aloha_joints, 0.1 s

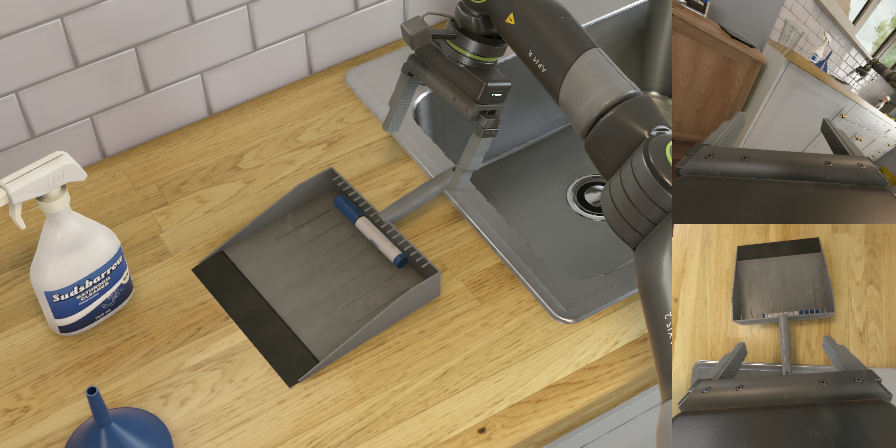R joints 28 86 39 -84 105 -87, 411 -723 1022, 32 35 -88, 74 -67 0, 110. L joints 30 36 38 -60 90 -79, 598 347 810, 36 -93 -7, -83 -35 43, 110. Torso joints 644. Camera 258 177 1917, 19 -64 -74, -97 -22 -6
[0.524, 0.627, 0.656, -1.051, 1.573, -1.386, 1.00, 0.492, 1.495, 0.678, -1.465, 1.829, -1.513, 1.00, 0.644]

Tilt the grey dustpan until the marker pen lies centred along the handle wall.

done
